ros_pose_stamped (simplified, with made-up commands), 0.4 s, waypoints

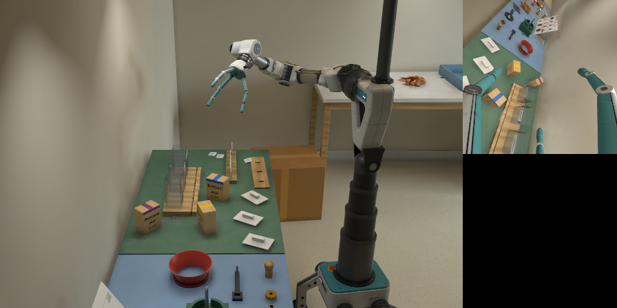R 611 -137 442, 54 63 -56, 84 -36 40, 175, tips 0 -96 200, 83 48 200, -83 48 200. Base. Camera 860 1881 1156, -13 -89 -43, -99 14 0
pose: {position: {x: 0.6107, y: -0.1372, z: 0.4418}, orientation: {x: -0.685, y: -0.559, z: -0.460, w: 0.084}}
gripper: {position: 0.1749}
thumb: {thumb_x: 0.0000, thumb_y: -0.0962, thumb_z: 0.1996}
index: {index_x: 0.0832, index_y: 0.0480, index_z: 0.1996}
middle: {middle_x: -0.0832, middle_y: 0.0480, middle_z: 0.1996}
base: {forward: 0.0000, left: 0.0000, turn_left: 0.000}

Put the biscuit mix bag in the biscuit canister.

pose: {position: {x: 0.6251, y: -0.1229, z: 0.4274}, orientation: {x: -0.648, y: -0.613, z: -0.448, w: 0.065}}
